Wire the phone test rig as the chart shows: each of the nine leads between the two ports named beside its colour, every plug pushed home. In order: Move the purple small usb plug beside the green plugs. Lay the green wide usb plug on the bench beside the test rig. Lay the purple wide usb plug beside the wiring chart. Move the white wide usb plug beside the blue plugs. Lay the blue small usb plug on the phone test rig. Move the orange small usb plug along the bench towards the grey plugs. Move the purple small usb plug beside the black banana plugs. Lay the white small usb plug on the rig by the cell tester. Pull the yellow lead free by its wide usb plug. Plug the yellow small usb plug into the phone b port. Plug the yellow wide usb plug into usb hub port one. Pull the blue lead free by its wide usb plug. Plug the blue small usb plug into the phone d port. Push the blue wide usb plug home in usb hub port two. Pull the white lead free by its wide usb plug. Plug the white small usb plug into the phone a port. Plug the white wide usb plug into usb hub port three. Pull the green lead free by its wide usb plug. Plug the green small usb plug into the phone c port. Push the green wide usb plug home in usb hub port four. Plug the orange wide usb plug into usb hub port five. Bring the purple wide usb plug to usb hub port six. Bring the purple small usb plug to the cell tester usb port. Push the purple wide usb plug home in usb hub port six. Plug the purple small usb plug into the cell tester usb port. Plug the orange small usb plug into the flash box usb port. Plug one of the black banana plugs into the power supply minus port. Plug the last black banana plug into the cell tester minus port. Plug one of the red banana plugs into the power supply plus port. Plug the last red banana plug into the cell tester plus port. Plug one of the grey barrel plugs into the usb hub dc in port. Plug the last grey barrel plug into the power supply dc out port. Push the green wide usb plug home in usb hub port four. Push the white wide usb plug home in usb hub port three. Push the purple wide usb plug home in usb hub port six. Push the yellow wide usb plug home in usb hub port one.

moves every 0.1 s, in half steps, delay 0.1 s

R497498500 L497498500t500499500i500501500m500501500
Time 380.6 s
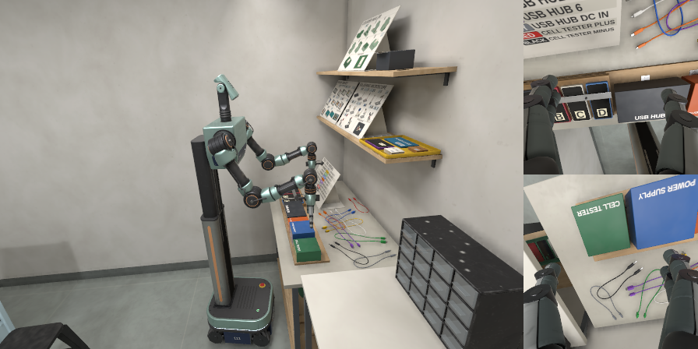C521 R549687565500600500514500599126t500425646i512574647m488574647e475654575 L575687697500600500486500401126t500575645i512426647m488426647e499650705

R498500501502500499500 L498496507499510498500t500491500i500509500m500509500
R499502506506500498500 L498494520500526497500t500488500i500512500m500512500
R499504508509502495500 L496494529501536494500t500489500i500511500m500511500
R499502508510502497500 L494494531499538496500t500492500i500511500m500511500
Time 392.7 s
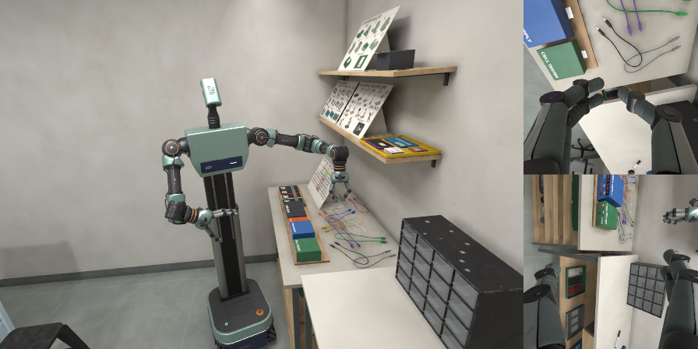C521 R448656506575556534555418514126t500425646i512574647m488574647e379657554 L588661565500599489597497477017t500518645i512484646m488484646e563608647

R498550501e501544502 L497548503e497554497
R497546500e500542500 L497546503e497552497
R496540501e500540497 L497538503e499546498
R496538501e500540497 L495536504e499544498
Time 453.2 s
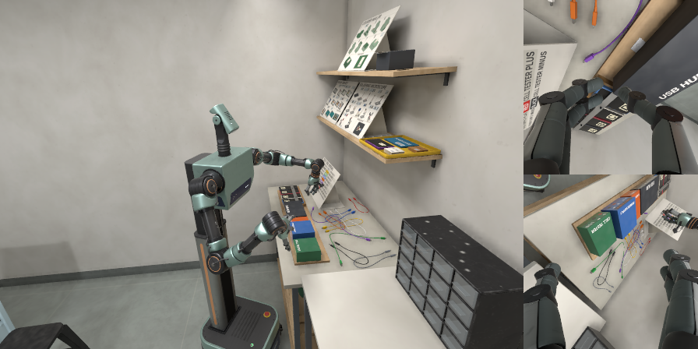C521 R517674515531565570518424562126t500425646i512574647m488574647e439687489 L568704677484595527417502444019t500518645i512483646m488482646e508642699

hold
hold
B499501499
B495504493
B488511482
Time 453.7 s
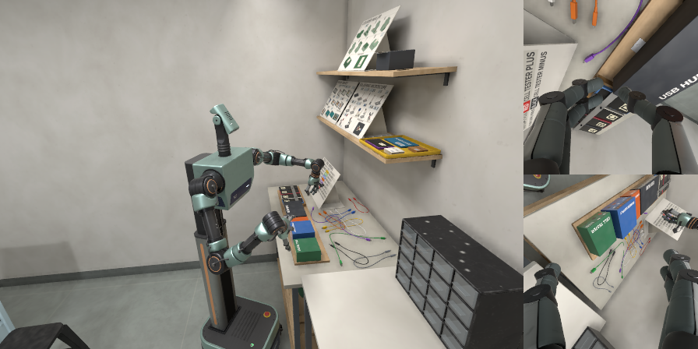C521 R517674515531565570518424562126t500425646i512574647m488574647e439687490 L569704677484595527417502444019t500518645i512483646m488482646e508642699

B480520468
B472528456
R495494509 B466535447
B460541437
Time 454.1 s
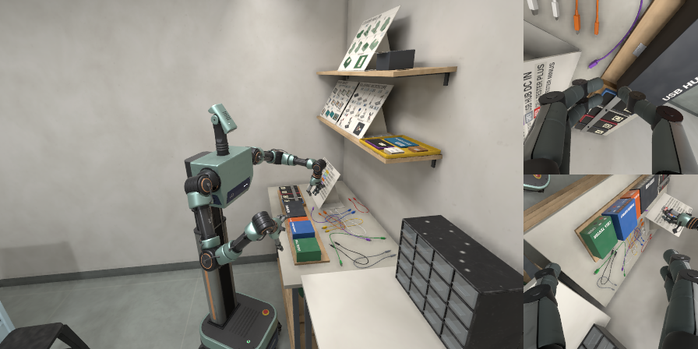C521 R507674518537564567523424561126t500425646i512574647m488574647e427687499 L572703674486595528413502451019t500518645i512483646m488482646e514641703

B457546430
B455548426
B454549424
B453550422
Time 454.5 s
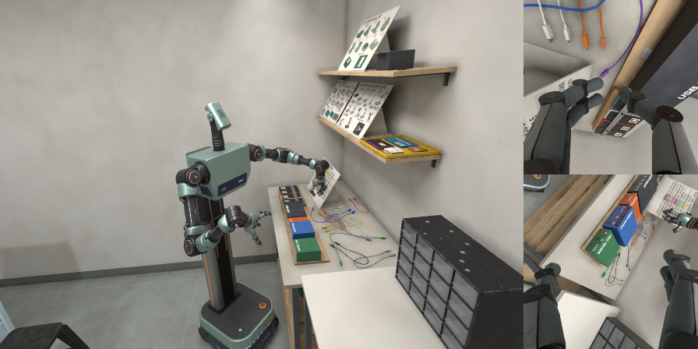C521 R485674529549565559534424555126t500425646i512574647m488574647e403687526 L579703671492595530405502469019t500518645i512483646m488482646e528642708

B455549425
B456546429
B461541437
B465536444
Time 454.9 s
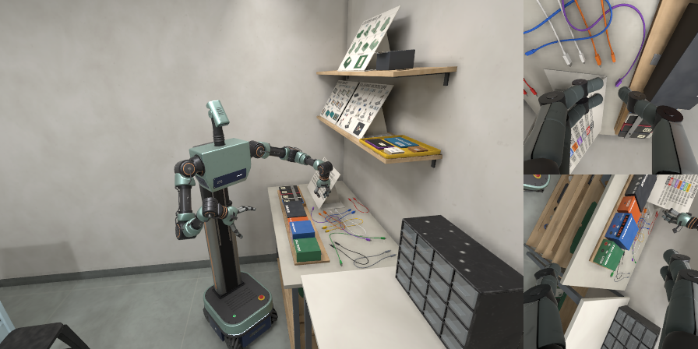C521 R464674546561565546546424546126t500425646i512574647m488574647e383687561 L586703664499595531400502491019t500518645i512483646m488482646e544643711

L497498497 B472528455
B479521466
B487514478
B494506490
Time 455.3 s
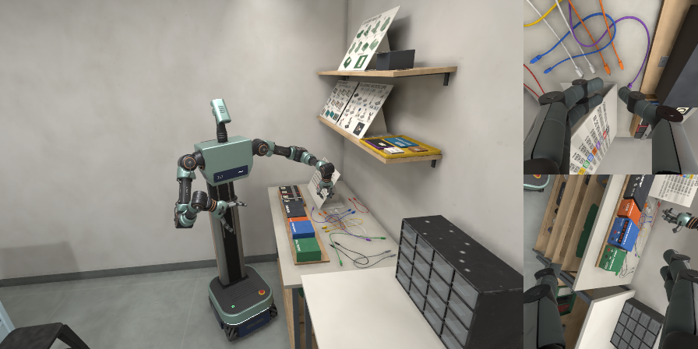C521 R452674560567565537552424539126t500425646i512574647m488574647e374687585 L590704658503595531400502505019t500518645i512483646m488482646e555643711

hold
hold
hold
hold
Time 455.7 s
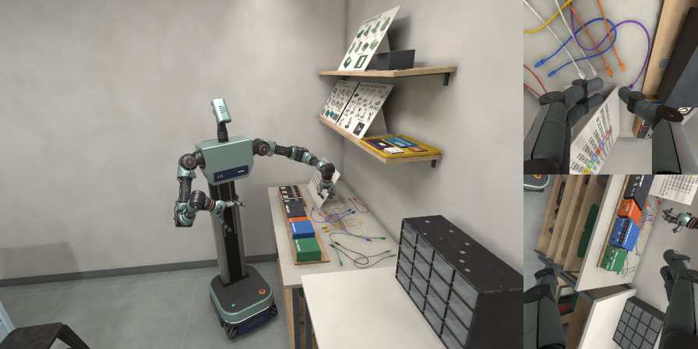C521 R451674560567565536552424538126t500425646i512574647m488574647e373687588 L590704656504595531400502507019t500518645i512483646m488482646e556643711

hold
hold
hold
hold
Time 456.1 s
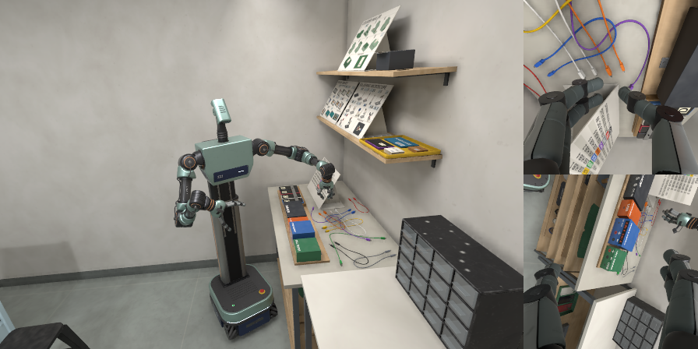C521 R451674561567565536552424538126t500425646i512574647m488574647e374687588 L590704657503595531400502507019t500518645i512483646m488482646e556643711

L519516513499488496500
L541536528496476493500t500496499i500502499m500503499
L553548539495472491500t500501500i500499500m500500501
L556546545495472488500t500496499i500503499m500503499
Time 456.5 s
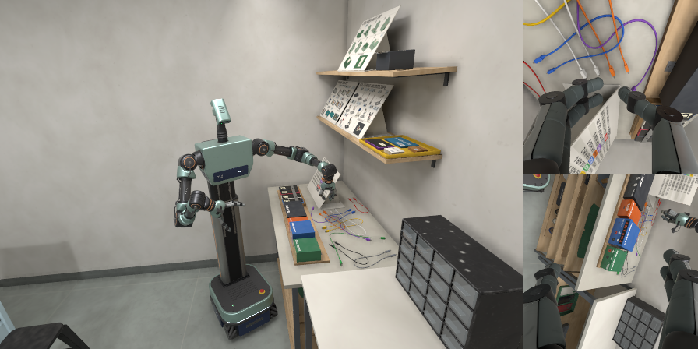C521 R451674560567565536552424538126t500425646i512574647m488574647e374687588 L595707659503595531400504498018t500518645i512483646m488483646e556643712

L552544547497472487500t500493497i500506498m500506498
L551542551500474487500t500490496i500507498m500507497
L547540557500474487500t500503502i500498502m500498501
L543534555500476487500t500507503i500496502
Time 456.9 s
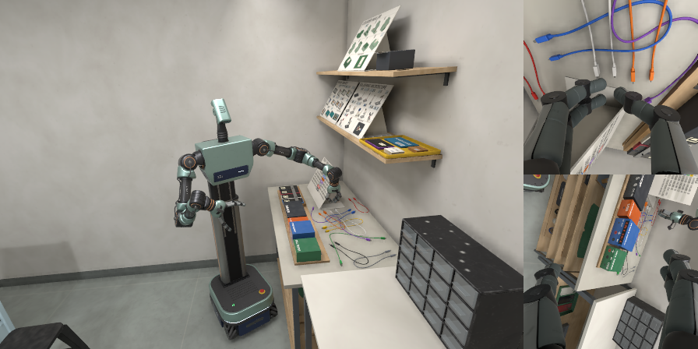C521 R451674561567565536552424538126t500425646i512574647m488574647e374687588 L606718669504595530403511478006t500511642i512488644m488488645e555645712

L526520538499486490500
hold
L498496501
hold
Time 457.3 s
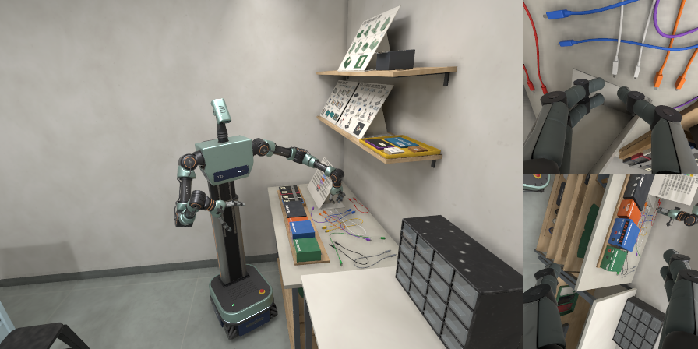C521 R451674561567565536552424538126t500425646i512574647m488574647e374687588 L613723677507595530407517467016t500517645i512484646m488484646e554645713

L497500500
L500524500
L503548500500498500500
L503562500
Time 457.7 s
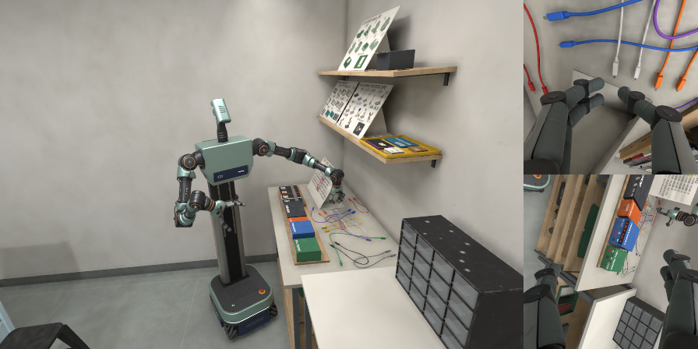C521 R451674561567565536552424538126t500425646i512574647m488574647e374687588 L613725677507595530407517468017t500518645i512484646m488484647e553648712

L503560500
L500542500
L498526501
L498518501
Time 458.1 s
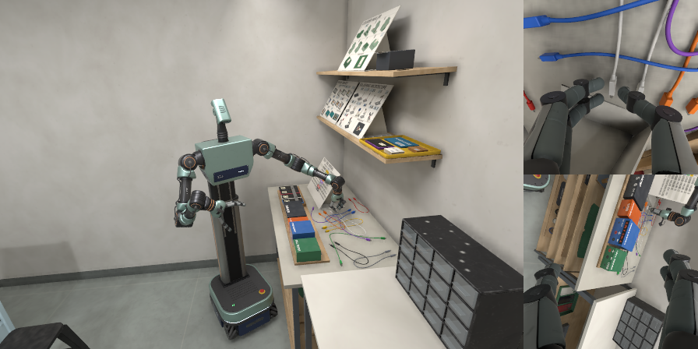C521 R451674561567565536552424538126t500425646i512574647m488574647e374687588 L614737677506595530407517467017t500518645i512484646m488484647e550659706

L497514500
L496510501
hold
L498502501
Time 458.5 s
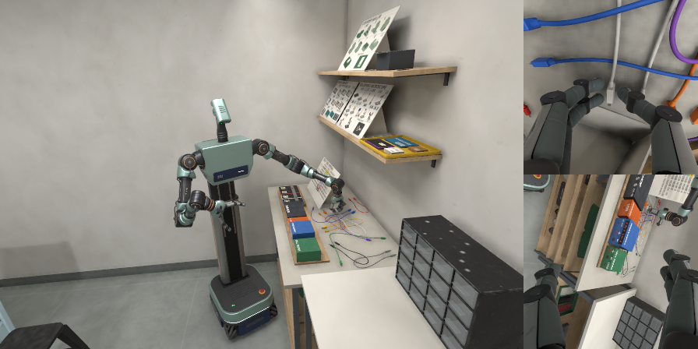C521 R451674561567565536552424538126t500425646i512574647m488574647e374687588 L614740677507595530407517467016t500517645i512484646m488484647e549662704

hold
Lt500498501i500504500m500504500
L498504504t500497501m500505500
L498506504t500496500i500505500m500505500
L499506506t500496500i500505500m500505500
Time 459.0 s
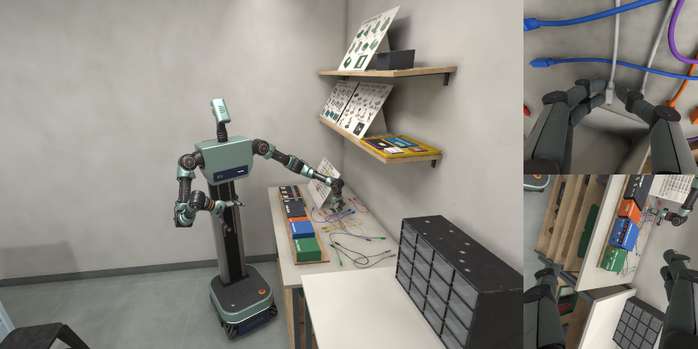C521 R451674561567565536552424538126t500425646i512574647m488574647e374687588 L614740676507595530407517467012t500515645i512486646m488486647e549662704

L499506506t500496500i500505500m500505500
Lt500501501i500505500m500501500
Lt500499500i500502499m500503499
Lt500495498i500504498m500506497
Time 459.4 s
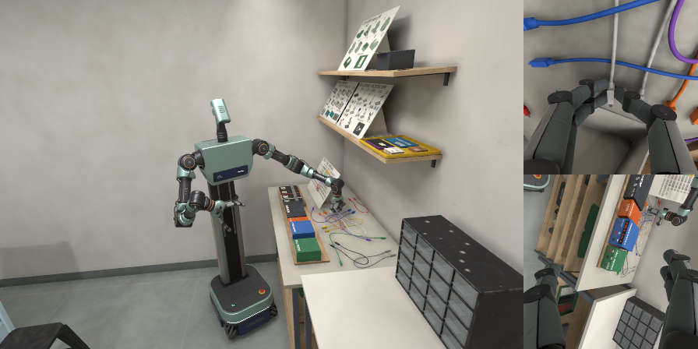C521 R450674561567565536552424538126t500425646i512574647m488574647e374687588 L614740677507595530407517467005t500512645i512490647m488489647e549662704

Lt500491496i500507496m500509496
Lt500490496i500508496m500509496
hold
hold
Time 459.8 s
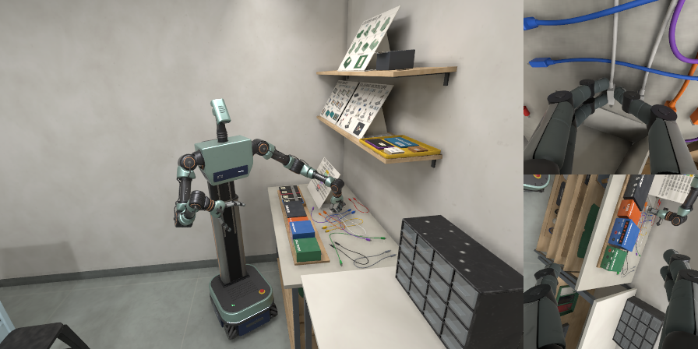C521 R451674561567565536552424538126t500425646i512574647m488574647e374687588 L614740677507595530407517467004t500511644i512491646m488490647e548662704

hold
L498492504
L500480503500502500500
L503474497500510500500t500492497i500507498m500508497
L505476493500520500500t500494498i500505498m500506498
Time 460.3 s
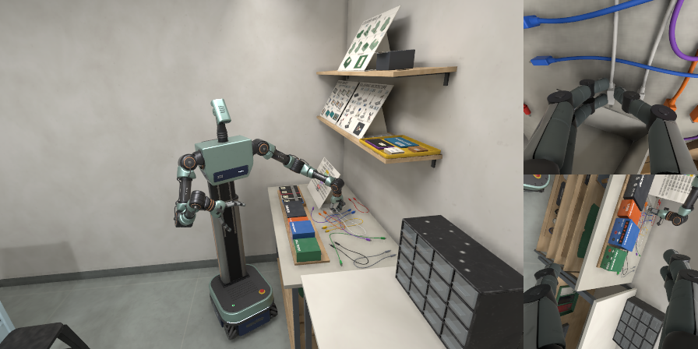C521 R451674561567565536552424538126t500425646i512574647m488574647e374687588 L614739677507595530407517467003t500511645i512491646m488490646e549660705

L507484489500528500500
L510490487500532500500
L512496483499536498500
L512496483499536498500
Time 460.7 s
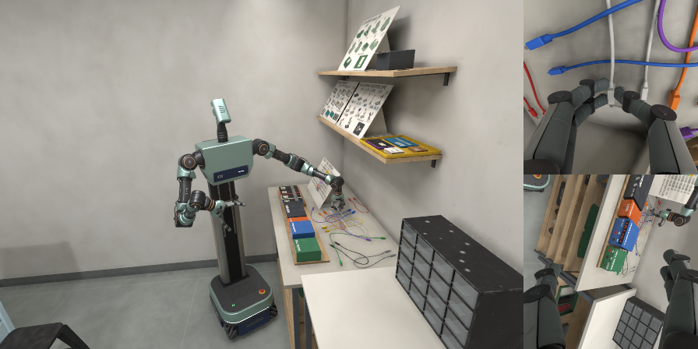C521 R451674561567565536552424538126t500425646i512574647m488574647e374687588 L616736675512595528403517485004t500511645i512490646m488490647e550659707

L510496487500534500500
L510496487500534500500
L510496487500536500500
L508496488500536500500
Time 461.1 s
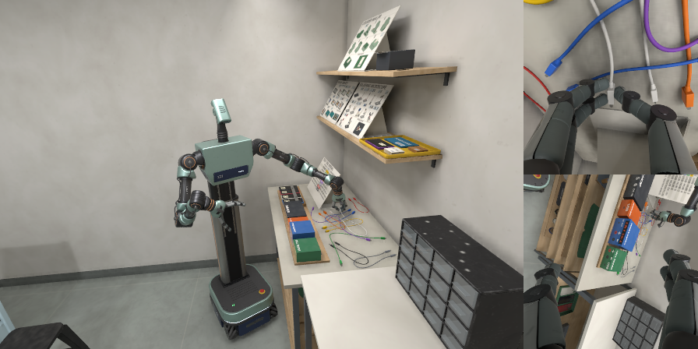C521 R451674561567565536552424538126t500425646i512574647m488574647e374687588 L619736671519595524402517510004t500511645i512490646m488490647e549659707

L507496489499534498500
L505498491499536498500
L506500492500536500500
L508498491500536500500
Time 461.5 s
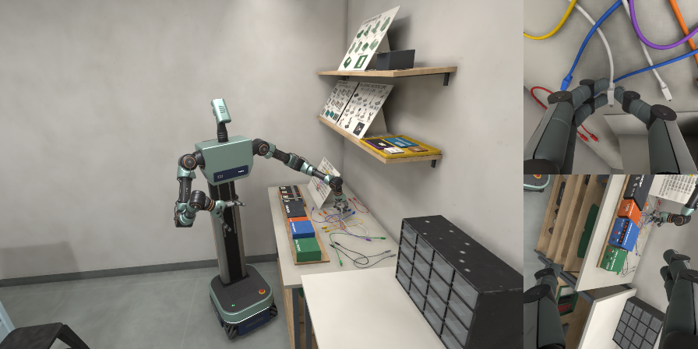C521 R451674561567565536552424538126t500425646i512574647m488574647e374687588 L621736669525595518408517535004t500511645i512490646m488490647e549658709

L508498491500534500500
L506498492499534498500
L506502492499534498500
L505502493500532500500
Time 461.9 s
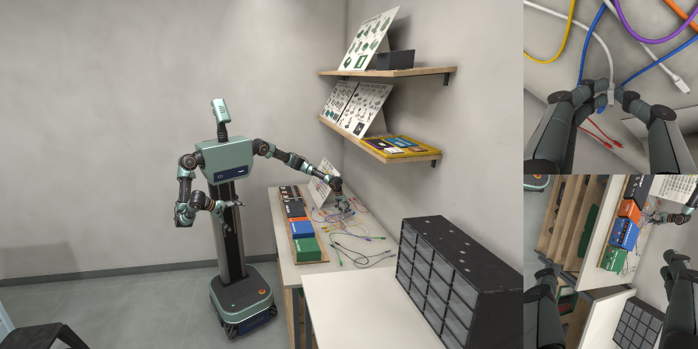C521 R451674561567565536552424538126t500425646i512574647m488574647e374687588 L624736666529595511420517558004t500511645i512490646m488490647e549657710

L502502496500520500500
hold
hold
hold
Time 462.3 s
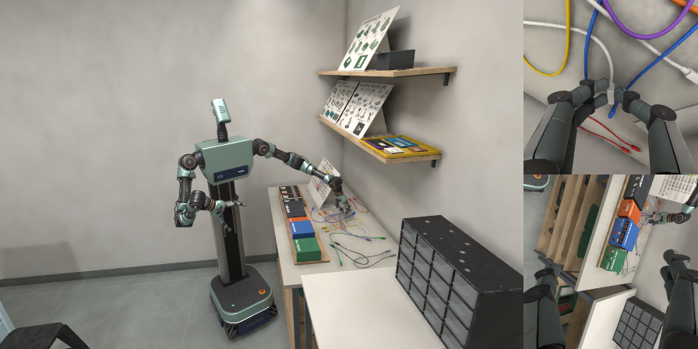C521 R451674561567565536552424538126t500425646i512574647m488574647e374687588 L625737665530595507430517569004t500511645i512490646m488490647e549657710

hold
hold
hold
L497496500
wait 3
L497504500
L497512497
L498516494
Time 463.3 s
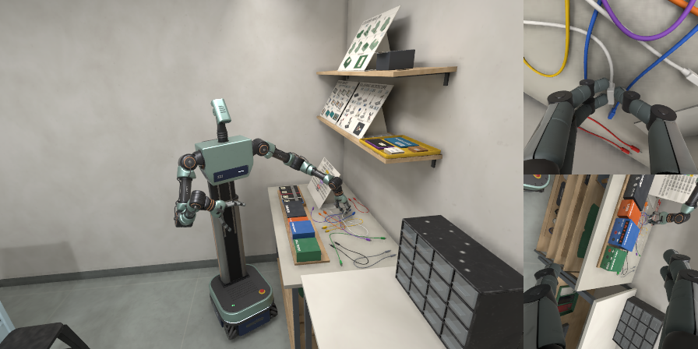C521 R451674561567565536552424538126t500425646i512574647m488574647e374687588 L625738665530595507430517569004t500511645i512490646m488490647e549657710

L499512493
L497508497
L497500500500500500500
Lt500493497i500507497m500507497
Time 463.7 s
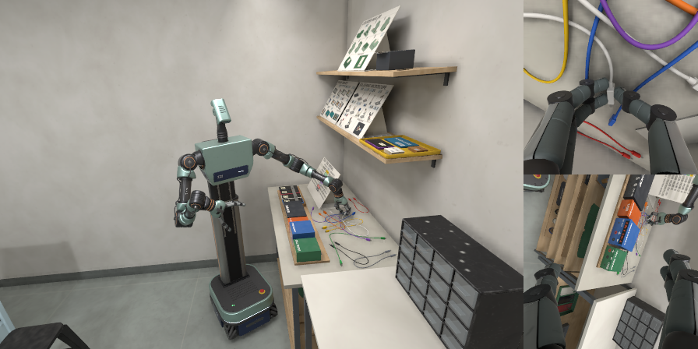C521 R451674561567565536552424538126t500425646i512574647m488574647e374687588 L625740664530595507430517569004t500511645i512490646m488490647e548660707

L498500501t500492497m500508497
Li500508497
Lt500495498i500504498m500505498
Lt500501500i500498500m500499499
Lt500506501i500494500m500494500
Lt500506501i500494500m500494500
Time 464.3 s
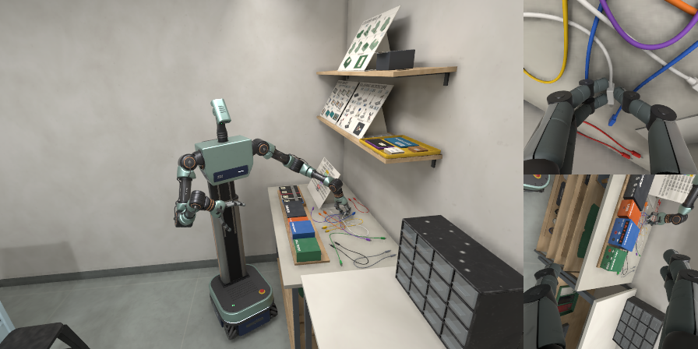C521 R451674561567565536552424538126t500425646i512574647m488574647e374687588 L625740664530595507430517569005t500511645i512489646m488489647e548660707

Lt500507501m500495500
Lt500507501i500498500m500498500
Lt500507502
Lt500506502
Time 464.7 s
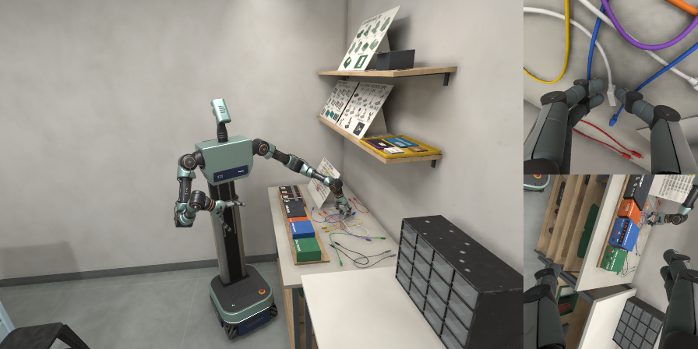C521 R451674561567565536552424538126t500425646i512574647m488574647e374687588 L625740663530595507430517569014t500515644i512484646m488484647e548660707

Lt500506502
Lt500506502
hold
hold
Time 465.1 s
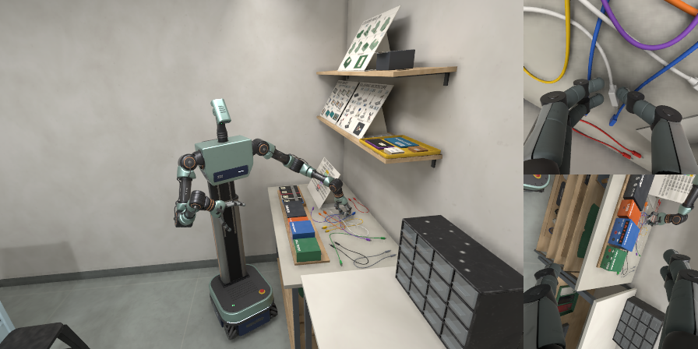C521 R451674561567565536552424538126t500425646i512574647m488574647e374687588 L625740663530595507430517569015t500516644i512484646m488484647e548660707

Lt500506503
L497492503t500507503
L495476504
L498454504
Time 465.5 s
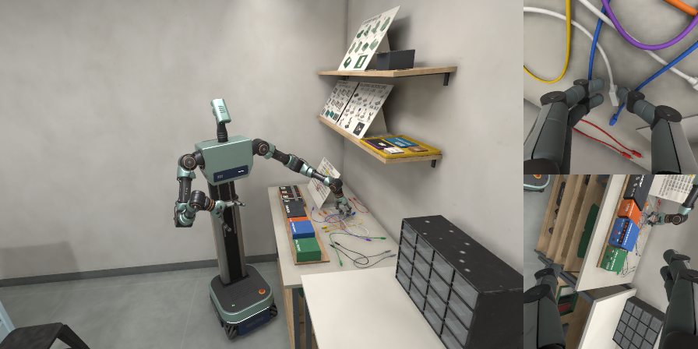C521 R451674561567565536552424538126t500425646i512574647m488574647e374687588 L625740663530595507430517569018t500519646i512484646m488484647e548660707

L500434503t500498499
L501434502501504502500t500496498
L507446502505512506500t500495498
L517462512509520511500t500497499
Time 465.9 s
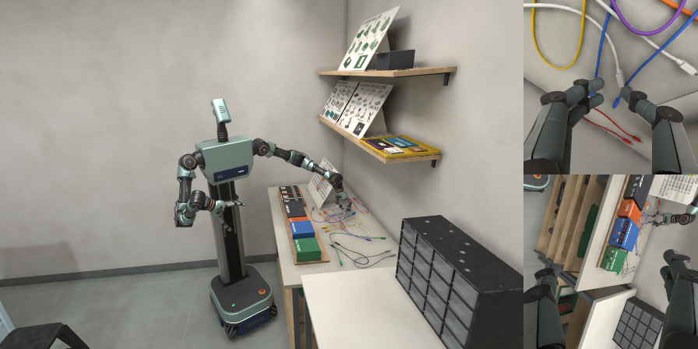C521 R451674561567565536552424538126t500425646i512574647m488574647e374687588 L625729664530595507430517570020t500521646i512484646m488484647e552650712

L531470528512526514500
L541478549513530513500
L546488568515532508500
L538494565511524504500
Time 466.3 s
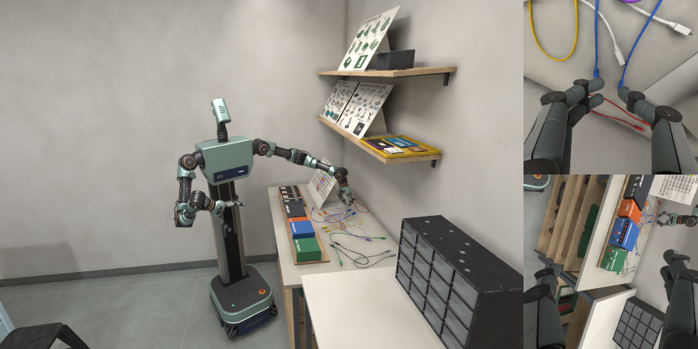C521 R451674561567565536552424538126t500425646i512574647m488574647e374687588 L631723669523597510442506582017t500518645i512484646m488484647e555648709

L517496533506512501500
hold
hold
hold
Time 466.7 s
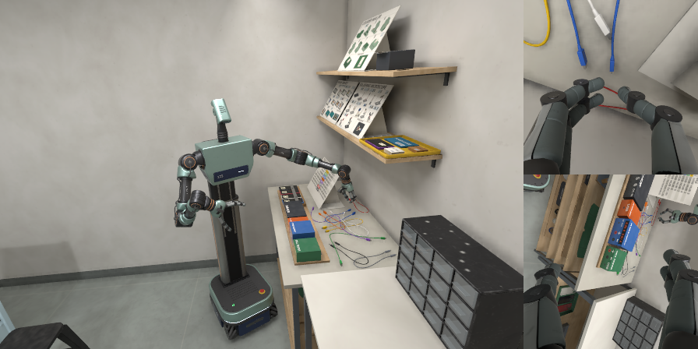C521 R451674561567565536552424538126t500425646i512574647m488574647e373687588 L637722677522597512452500588017t500518645i512484646m488484647e556647708

L497498503
L498512504
L498536504
L497556503
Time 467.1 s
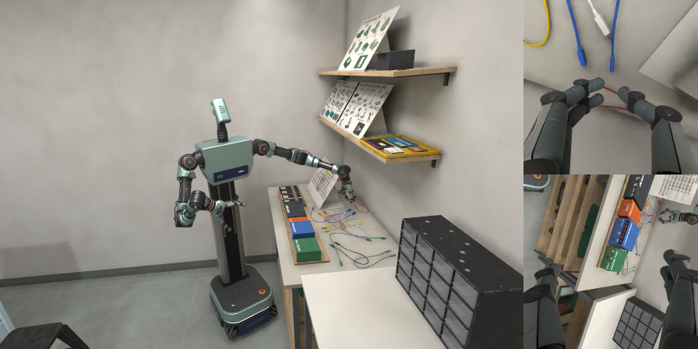C521 R451674561567565536552424538126t500425646i512574647m488574647e373687588 L637723678523597512452500588017t500518645i512484646m488484647e555648708

L497564503
L496554501
L496534501
L498522501
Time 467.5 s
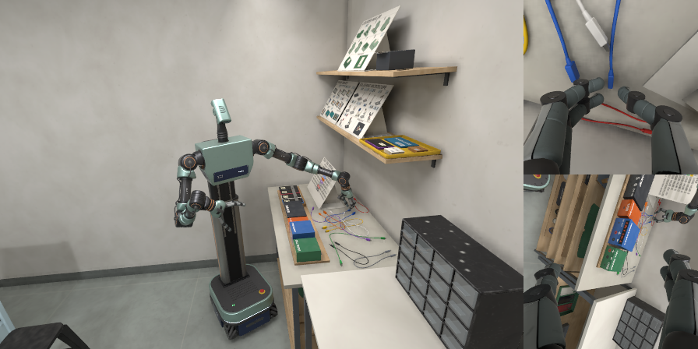C521 R451674561567565536553424538126t500425646i512574647m488574647e374687588 L636736678522597512452500588017t500518645i512484646m488484647e553656701

L497518503
L498512501
hold
hold
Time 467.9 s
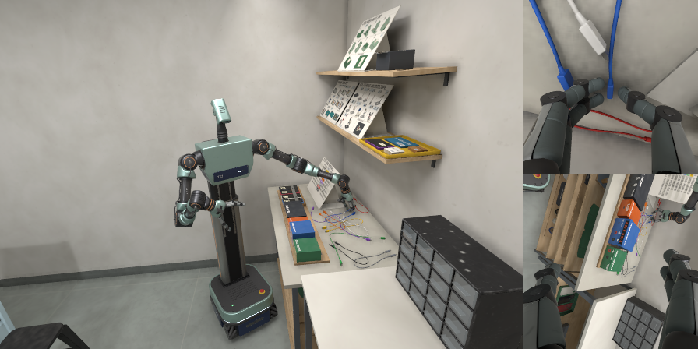C521 R451674561567565536552424538126t500425646i512574647m488574647e373687588 L637740678523597512452500588017t500518645i512485646m488484647e553659698

Li500498501
hold
L497502503t500495500i500503501m500505500
L497504503
Lt500495500i500503501m500505500
L495506504t500495500i500504500m500505500
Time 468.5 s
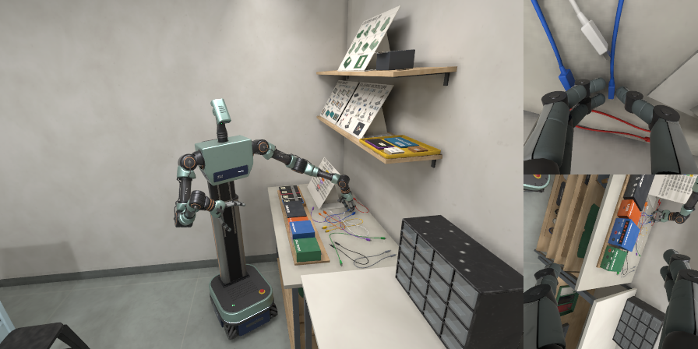C521 R451674561567565536552424538126t500425646i512574647m488574647e374687588 L637740678523597512452501588011t500514645i512486646m488487647e553659698

Lt500495500i500504500m500505500
Lt500500499i500504500m500501500
Lt500501499i500504500
Li500504500
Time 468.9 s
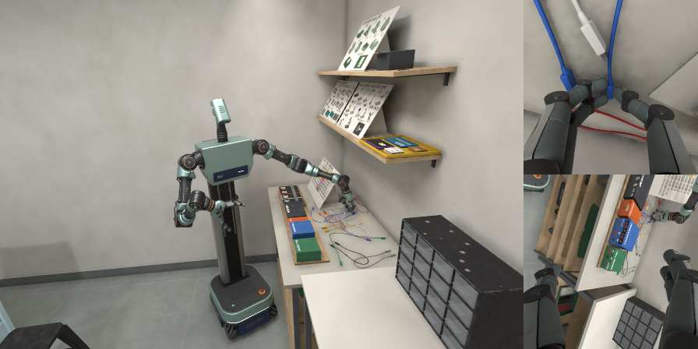C521 R451674561567565536552424538126t500425646i512574647m488574647e374687588 L637740677523597512452501588005t500511646i512488646m488490647e553659698

Li500504500
Li500499500m500502499
Lt500496498i500502499m500505498
Lt500492497i500505498m500507497
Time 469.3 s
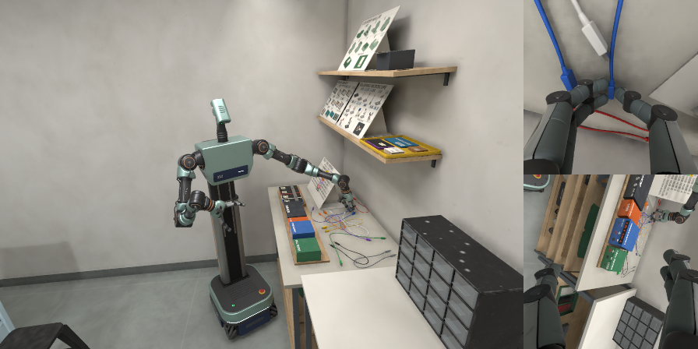C521 R451674561567565536552424538126t500425646i512574647m488574647e374687588 L637740677523597512452501588006t500513645i512489646m488490647e553659698

Lt500490496i500508497m500508497
hold
Li500508498
L495496504
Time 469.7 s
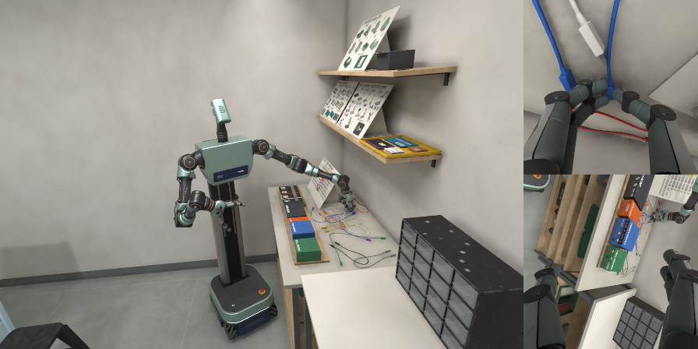C521 R451674561567565536552424538126t500425646i512574647m488574647e374687588 L637740678523597512452501588003t500510644i512489645m488491646e553659698

L495482504
L496464501498496501500
L493446498494488502500t500495498i500505498m500505498
L489438496491480505500
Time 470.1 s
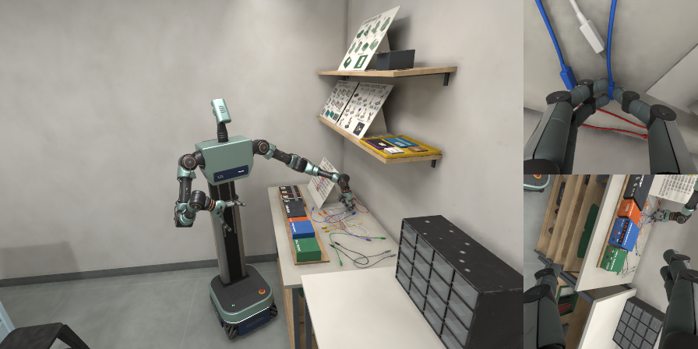C521 R451674561567565536552424538126t500425646i512574647m488574647e374687588 L636738678522597512451500587003t500511644i512490646m488492646e553657700

L482442491491472508500
L480450488489468509500
L478454487489464509500
L477458485492464509500
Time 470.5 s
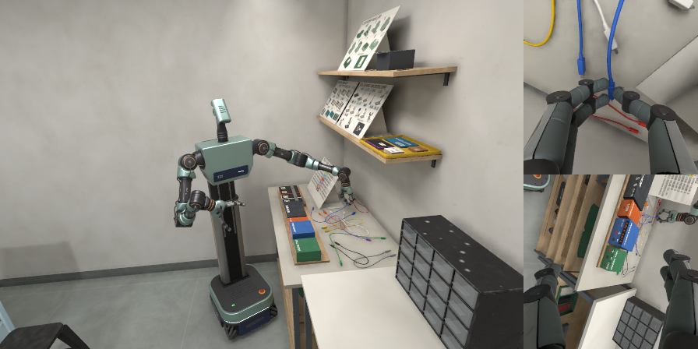C521 R451674561567565536552424538126t500425646i512574647m488574647e373687588 L634726676516598509436503577003t500511645i512490646m488492646e555650706

L474460485496464508500
L473462483498464507500
L469464482499464506500
L466462481502462506500
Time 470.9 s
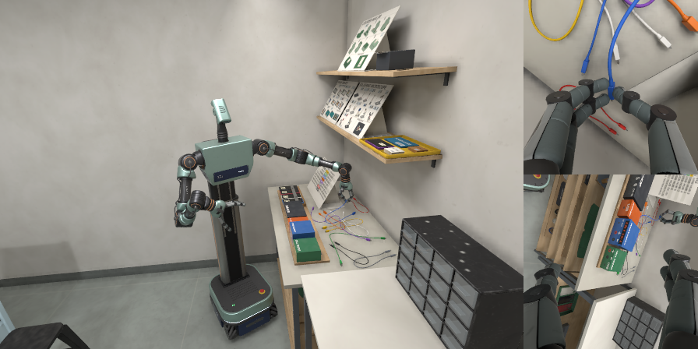C521 R451674561567565536552424538126t500425646i512574647m488574647e374687588 L629718672508599508418502557003t500511645i512490646m488492646e557646708

L465462480504462505500
L464464478504464505500
L461466478507464505500
L457466476507462505500
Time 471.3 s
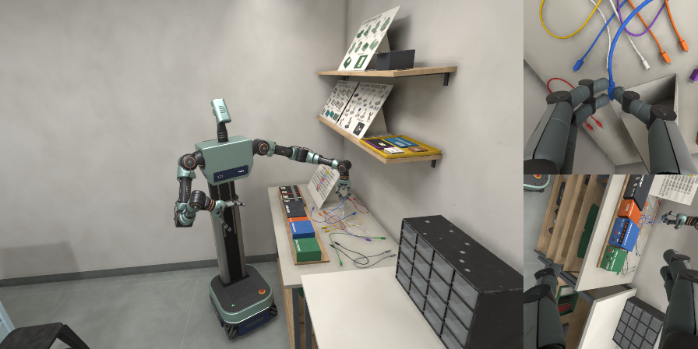C521 R451674561567565536552424538126t500425646i512574647m488574647e373687588 L622711668502599512406498533003t500511645i512490646m488492646e557643708

L451466476507462502500
L447466477507464502500
L440468475507464502500
L434466471508462501500
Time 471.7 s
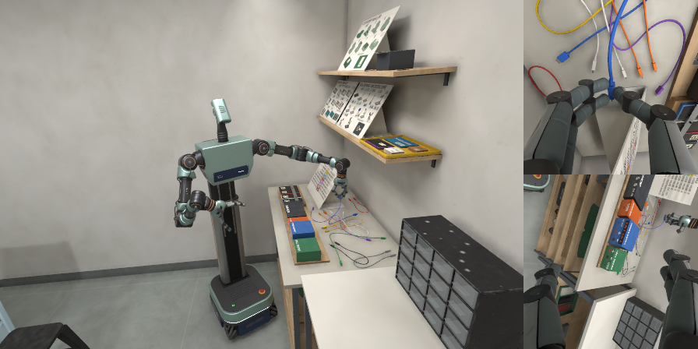C521 R451674561567565536552424538126t500425646i512574647m488574647e374687588 L613705663496599517400495506003t500511645i512490646m488492646e558641708

L432468471508462501500
L425468469508462501500
L420472470508464501500t500494497i500506497
L417474473508464501500t500492497i500507497
